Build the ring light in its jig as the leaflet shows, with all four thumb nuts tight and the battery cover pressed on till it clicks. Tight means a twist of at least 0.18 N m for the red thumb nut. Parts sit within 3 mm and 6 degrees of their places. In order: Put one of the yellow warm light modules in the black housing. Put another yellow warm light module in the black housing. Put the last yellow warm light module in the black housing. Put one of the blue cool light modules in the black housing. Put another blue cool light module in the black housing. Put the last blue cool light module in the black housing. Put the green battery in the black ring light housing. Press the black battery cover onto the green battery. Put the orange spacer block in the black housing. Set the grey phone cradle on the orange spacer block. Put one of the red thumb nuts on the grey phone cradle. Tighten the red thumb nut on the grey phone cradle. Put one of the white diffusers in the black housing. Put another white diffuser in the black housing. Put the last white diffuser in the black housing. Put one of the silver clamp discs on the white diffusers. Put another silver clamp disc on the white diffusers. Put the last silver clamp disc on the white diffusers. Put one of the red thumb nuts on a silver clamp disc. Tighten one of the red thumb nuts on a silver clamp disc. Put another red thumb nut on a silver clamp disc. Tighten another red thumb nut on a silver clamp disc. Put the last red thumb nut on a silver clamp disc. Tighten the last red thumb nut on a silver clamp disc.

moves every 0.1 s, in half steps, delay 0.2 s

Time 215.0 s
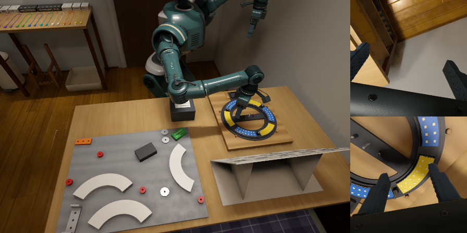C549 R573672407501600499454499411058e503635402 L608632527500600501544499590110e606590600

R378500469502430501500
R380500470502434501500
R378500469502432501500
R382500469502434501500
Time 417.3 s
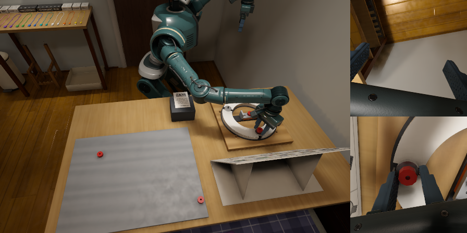C549 R598682388501600501438500579032e526639407 L596632544500600501526499597110e580592615

R500502500500388500500
R500500500500386500500
R500500500500386500500
R500500500500386500500
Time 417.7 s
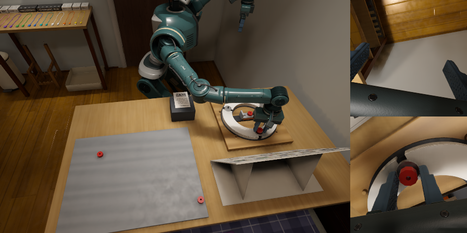C549 R598682388501600501400501504032e526638407 L596632544500600501526499597110e580592615

R501500498500388500500
R500500500500388500500
R500500500500388500500
R500500500500386500500
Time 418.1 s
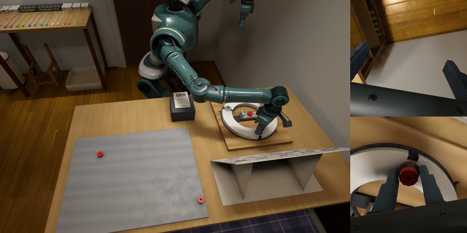C549 R598682388501600501433501426032e526637406 L596632544500600501526499597110e580592615

R500500500500386500500
R500498500500384500500
R498500499500388500500
R500500500500388500500
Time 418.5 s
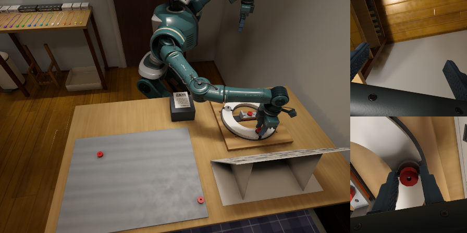C549 R598682388501600501513500401032e525636406 L596632544500600501526499597110e580592615

R500500500500388500500
R500500500502386501500
R500500500502386501500
R500500500500388500500
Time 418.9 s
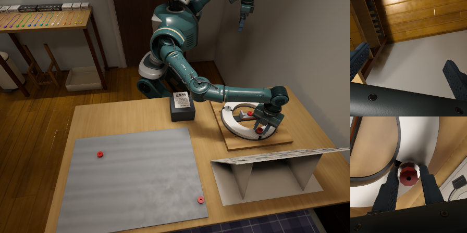C549 R598681388501600500584499446032e525635406 L596632544500600501526499597110e580592615

R500500500500386500500
R500500500500386500500
R500500500500390500500
R500500500500410500500
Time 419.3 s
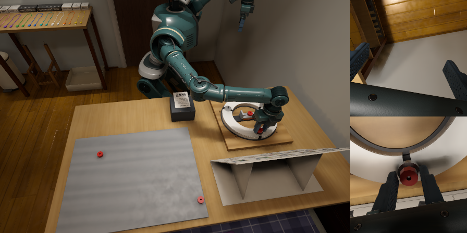C549 R598681388501600501596499529032e525634406 L596632544500600501526499597110e580592615

R500500500500434500500
R500500500500466500500
hold
hold
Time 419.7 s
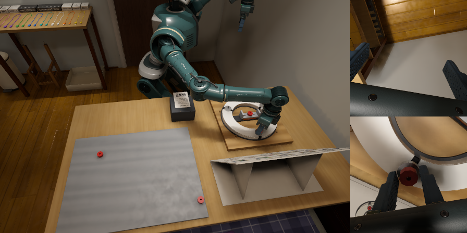C549 R598681388501600501556499583032e525634405 L596632544500600501526499597110e580592615

R500500500500500500468
hold
hold
hold
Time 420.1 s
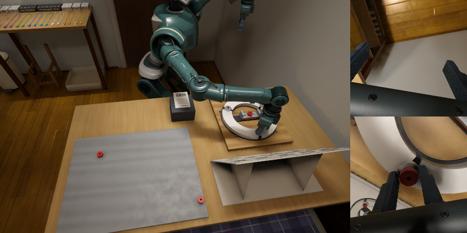C549 R598681388501600501552498586026e525634405 L596632544500600501526499597110e580592615

R500500500500504500500
R500500500500524500500
R500500500500550500500
R500500500500580500500
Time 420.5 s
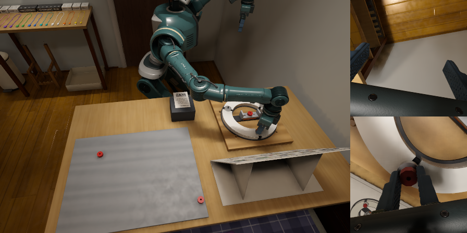C549 R598681388501600501555498584024e525634405 L596632544500600501526499597110e580592615

R500500500500602500500
R500500500500612500500
R500500500500614500500
R500500500500614500500
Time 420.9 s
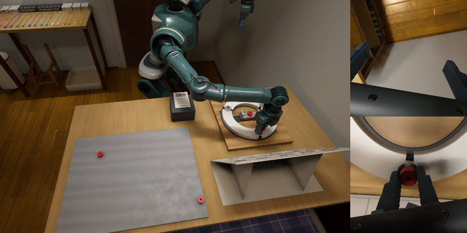C549 R598681388501600501594498533024e525634406 L596632544500600501526499597110e580592615

R500500500500614500500
R500500500500614500500
R500500500500614500500
R500500500500612500500
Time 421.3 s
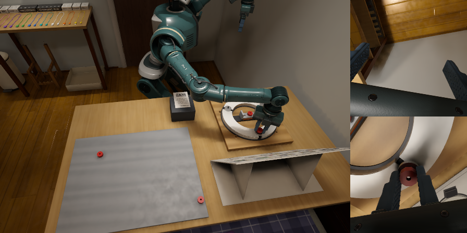C549 R598682388501600501586499449024e525635406 L596632544500600501526499597110e580592615

R500500500500612500500
R500500500500614500500
R500500500500612500500
R500500500500612500500
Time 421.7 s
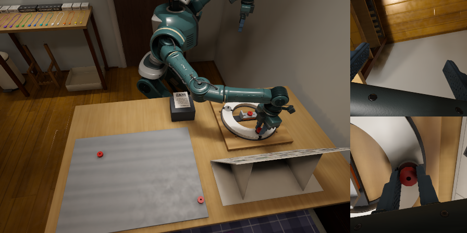C549 R598682388501600501516501401024e525636406 L596632544500600501526499597110e580592615

R500500500500614500500
R500500500500614500500
R500500500500612500500
R500500500500612500500
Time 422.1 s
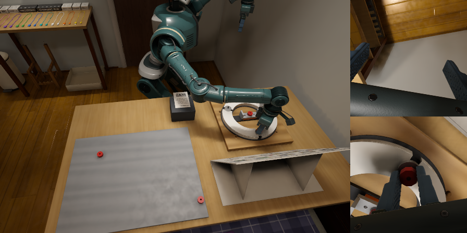C549 R598682388501600501435501424024e525637406 L596632544500600501526499597110e580592615

R500500500500614500500
R500500500500614500500
R502500501500614500500
R502500501500612500500
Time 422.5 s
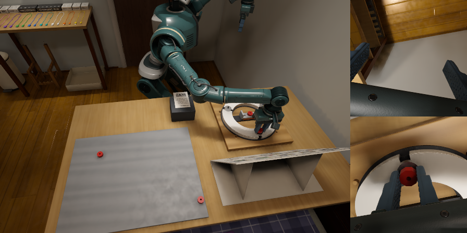C549 R598682388501600501400501500024e526638406 L596632544500600501526499597110e580592615

R502500501500614500500e501514506
R502500501500616500500
R502500501500610500500
R502500501500590500500
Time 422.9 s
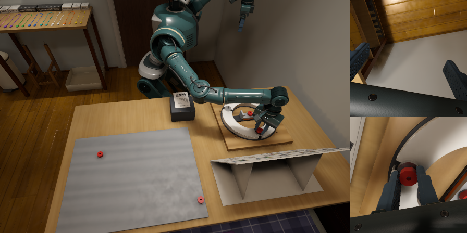C549 R598682388501600501435500576024e526640407 L596632544500600501526499597110e580591615

R502500501500562500500
R502500501500534500500
hold
hold
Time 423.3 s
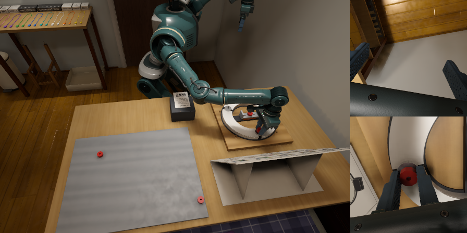C549 R598682388501600501490499599024e526641408 L596632544500600501526499597110e580591615

R502500501500476500510
R502500501500448500508
R500500500500418500500
R498500499500396500500
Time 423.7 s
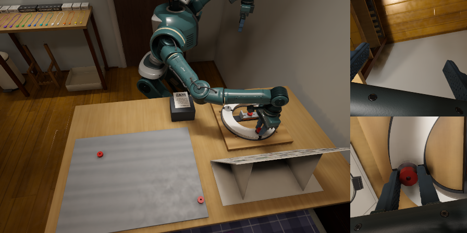C549 R598682388501600501480499598030e526641408 L596632544500600501526499597110e580591615

R498500499500390500500
R500500500500386500500
R500500500500386500500
R500500500500386500500
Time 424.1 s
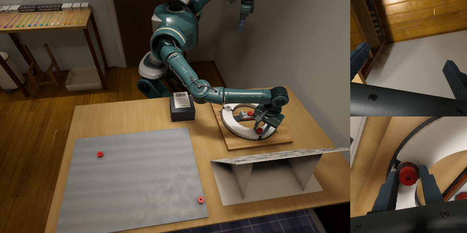C549 R598682388501600501417500555032e526640407 L596632544500600501526499597110e580591615

R500500500500388500500
R500500500500386500500
R500500500500386500500
R500500500500386500500
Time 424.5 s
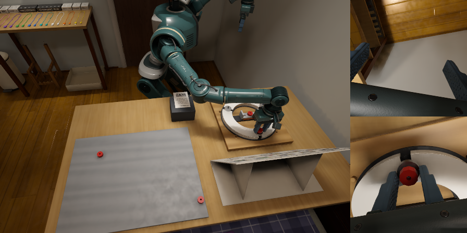C549 R598682388501600501404501472032e526638407 L596632544500600501526499597110e580591615

R500500500500386500500
R500500500500386500500
R500500500500386500500
R500500500500388500500
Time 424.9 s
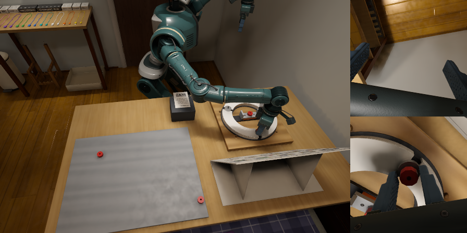C549 R598682388501600501460501408032e525637406 L596632544500600501526499597110e580591615

R498500499500388500500
R499498497500386500500
R501498498502386501500
R500500500502386501500
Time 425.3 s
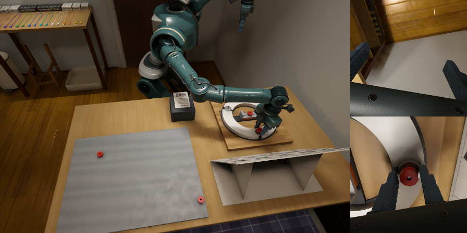C549 R598682388501600500544500410032e525636406 L596632544500600501526499597110e580591615

R499502502500386500500
R500500500500386500500
R500500500500386500500
R500500500500386500500
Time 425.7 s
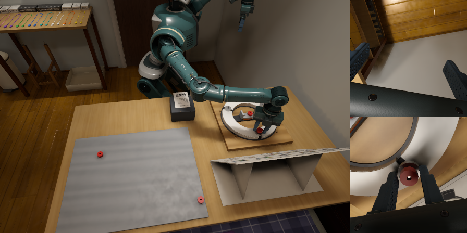C549 R598682388501600501597499476032e525635406 L596632544500600501526499597110e580591615

R500500500500388500500
R500500500500392500500
R500500500500410500500
R500500500500436500500
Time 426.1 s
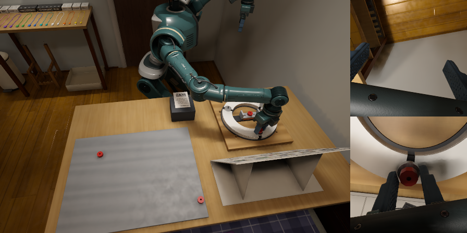C549 R598682388501600501581499558032e525634406 L596632544500600501526499597110e580591615

R500500500500466500500
hold
hold
R500500500500500500468
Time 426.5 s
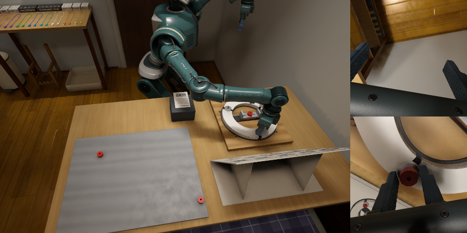C549 R598682388502600501552499586032e524634405 L596632544500600501526499597110e580591615

hold
hold
hold
R500500500500504500500
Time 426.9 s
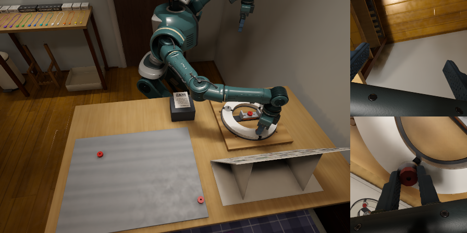C549 R598682388502600501552498586025e524634405 L596632544500600501526499597110e580591615

R500500500500524500500
R500500500500550500500
R500500500500580500500
R500500500500602500500
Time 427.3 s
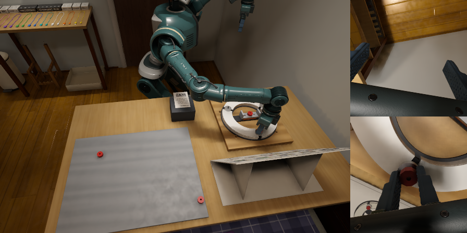C549 R598682388502600501562498578024e524634405 L596632544500600501526499597110e580591615

R500500500500610500500
R500500500500612500500
R500500500500616500500
R500500500500616500500
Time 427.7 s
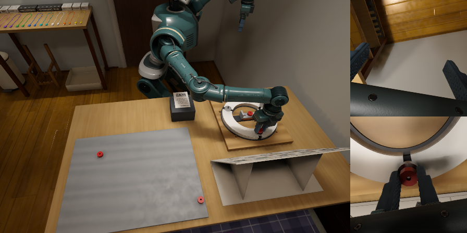C549 R598682388501600501599499513024e525635406 L596632544500600501526499597110e580591615

R500500500500614500500
R500500500500614500500
R500500500500614500500
R500500500500614500500
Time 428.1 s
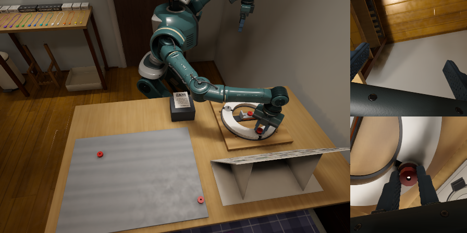C549 R598682388501600501573500432024e525635406 L596632544500600501526499597110e580591615

R500500500500614500500
R500500500500612500500
R500500500500614500500
R500500500498616499500
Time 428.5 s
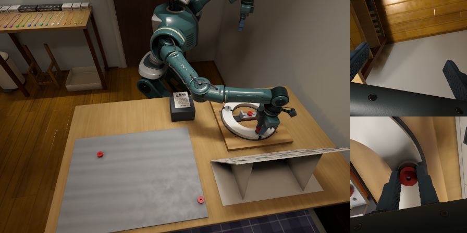C549 R598682388501600501496501400024e526636406 L596632544500600501526499597110e580591615

R499500502498614499500
R499500502500614500500
R499500502500614500500
R499500502500612500500
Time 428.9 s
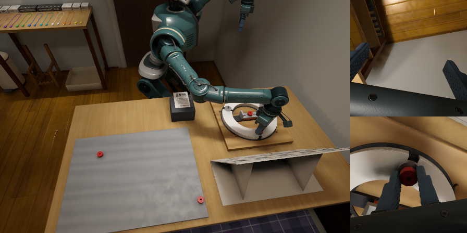C549 R598682388501600501420501439024e525637406 L596632544500600501526499597110e580591615

R499500502500612500500
R501500503500614500500
R501500503500614500500
R502500501500612500500
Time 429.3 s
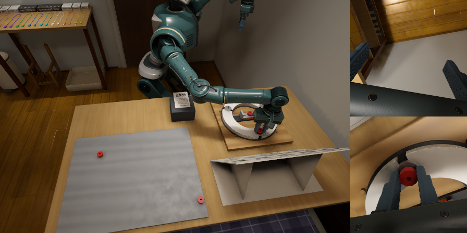C549 R598682388501600501402501521024e526638407 L596632544500600501526499597110e580591615

R502500501500614500500
R502500501500610500500
R502500501500588500500
R502500501500564500500
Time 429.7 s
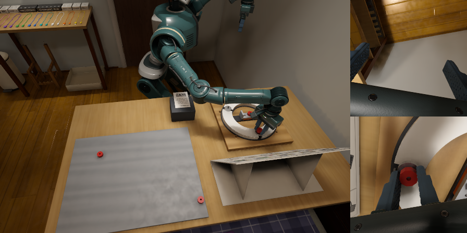C549 R598682388501600501453500588024e526640407 L595632544500600501526499597110e580591615

R502500501500534500500
hold
hold
R502500501500476500510
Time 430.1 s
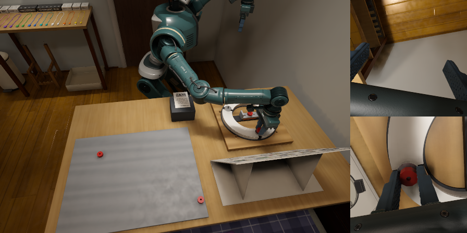C549 R598682388501600501492499600024e526640407 L596632544500600501526499597110e580591615

R502500501500450500508
R502500501500422500500
R500500500500400500500
R498500499500392500500
